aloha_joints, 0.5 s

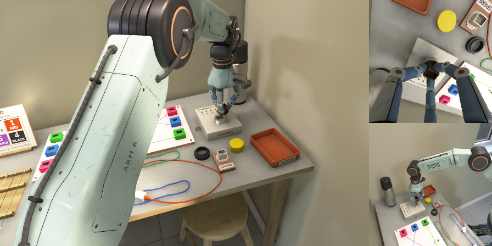R joints -3 38 64 0 68 -125, 602 33 106, -1 0 -100, -62 78 1, 17, tips 0 -16 146, 15 8 146, -15 9 146. Torso joints 153. Base. Camera -18 -203 554, 67 43 -60, 46 -88 -12
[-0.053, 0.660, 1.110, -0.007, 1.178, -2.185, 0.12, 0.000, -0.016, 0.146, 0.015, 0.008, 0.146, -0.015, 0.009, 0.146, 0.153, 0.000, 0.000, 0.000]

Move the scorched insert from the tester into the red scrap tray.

[0.107, 0.605, 1.198, 0.028, 1.150, -2.212, 0.02, 0.000, 0.005, 0.134, -0.010, -0.006, 0.129, 0.010, -0.006, 0.129, 0.153, 0.000, 0.000, 0.000]
